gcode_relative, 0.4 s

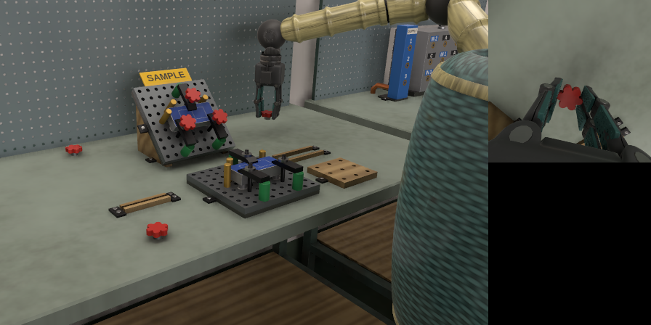R 857 -220 80, -1 1 -100, -83 -55 0, 37. Base. Camera -258 804 489, 71 -60 -36, -63 -77 3

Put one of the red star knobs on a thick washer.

G91 G1 X-73.3 Y54.4 Z15.4 A-0.1 B0.0 C15.6 S0.0
